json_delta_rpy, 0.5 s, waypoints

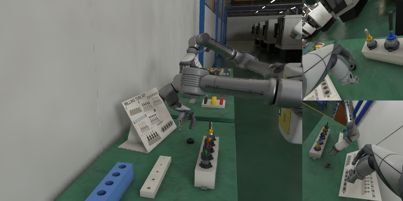R 587 -388 354, 0 0 -100, 40 92 0, 8, tips 17 34 123, 18 68 124, 7 47 80, -11 43 71. L 561 -175 119, -1 1 -100, 65 76 0, 55, tips 13 -15 134, 26 -86 135, 7 -87 135, -11 -44 71. Base. Camera 341 1155 627, 29 -92 -25, -96 -29 -2

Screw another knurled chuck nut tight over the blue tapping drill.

{"right": {"position": {"x": -0.1, "y": -0.1, "z": 0.0}, "thumb": {"thumb_x": 0.4, "thumb_y": -0.1, "thumb_z": 0.0}, "index": {"index_x": -0.6, "index_y": 0.1, "index_z": -0.1}, "middle": {"middle_x": 0.0, "middle_y": 0.2, "middle_z": -0.2}, "ring": {"ring_x": 0.0, "ring_y": 0.1, "ring_z": -0.3}}, "left": {"position": {"x": -9.3, "y": -81.8, "z": -67.6}, "rotation": {"roll": -0.3, "pitch": -0.6, "yaw": 28.7}, "thumb": {"thumb_x": 0.5, "thumb_y": -0.1, "thumb_z": 0.0}, "index": {"index_x": -0.1, "index_y": 0.4, "index_z": -0.3}, "middle": {"middle_x": 0.0, "middle_y": -0.1, "middle_z": 0.0}, "ring": {"ring_x": 0.0, "ring_y": 0.0, "ring_z": -0.4}}}
